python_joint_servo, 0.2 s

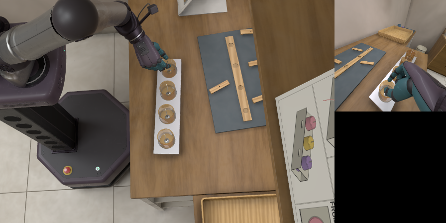R joints 13 51 44 123 76 -71 12, 492 53 905, 46 10 -88, 20 -98 0, 8, tips 15 31 124, 16 63 126, 7 44 74, -10 41 66, -21 39 59. Torso joints 727. Base. Camera 557 -516 2010, -6 33 -94, 100 -5 -8
arm.servo_j([0.233, 0.883, 0.773, 2.144, 1.328, -1.245, 0.208])
arm.gripper.move(0.008)
arm.move_thumb(0.015, 0.031, 0.124)
arm.move_index(0.016, 0.063, 0.126)
arm.move_middle(0.007, 0.044, 0.074)
arm.move_ring(-0.010, 0.041, 0.066)
arm.move_little(-0.021, 0.039, 0.059)
torso.move(0.727)
base.move(0.000, 0.000, 0.000)

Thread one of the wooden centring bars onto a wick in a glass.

arm.servo_j([0.295, 0.852, 0.776, 2.111, 1.312, -1.189, 0.109])
arm.gripper.move(0.015)
arm.move_thumb(0.015, 0.025, 0.124)
arm.move_index(0.015, 0.069, 0.126)
arm.move_ring(-0.010, 0.041, 0.065)
